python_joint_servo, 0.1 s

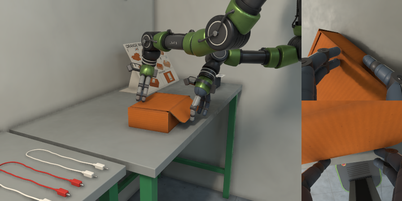R joints -27 -13 105 30 -64 116, 393 -24 35, 17 -3 -99, -15 -99 0, 76, tips 0 -47 146, 12 47 146, -12 47 147. L joints -27 31 59 -1 -72 137, 617 13 84, 2 50 -87, 41 -79 -44, 39, tips 0 29 145, 12 -28 147, -12 -28 146. Torso joints 710. Base. Camera 153 983 387, 38 -88 -28, -92 -40 -1
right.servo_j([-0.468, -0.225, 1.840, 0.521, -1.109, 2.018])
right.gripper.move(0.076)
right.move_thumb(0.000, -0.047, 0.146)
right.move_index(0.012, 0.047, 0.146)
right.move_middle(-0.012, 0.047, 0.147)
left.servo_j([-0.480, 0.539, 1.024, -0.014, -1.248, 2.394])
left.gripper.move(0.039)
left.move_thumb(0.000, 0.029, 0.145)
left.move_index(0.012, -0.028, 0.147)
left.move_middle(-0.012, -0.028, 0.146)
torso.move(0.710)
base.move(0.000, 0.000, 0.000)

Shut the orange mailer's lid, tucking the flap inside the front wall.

right.servo_j([-0.444, -0.186, 1.819, 0.522, -1.135, 2.008])
right.move_thumb(0.000, -0.048, 0.146)
left.servo_j([-0.417, 0.557, 1.016, 0.205, -1.379, 1.936])
left.gripper.move(0.035)
left.move_middle(-0.012, -0.018, 0.145)
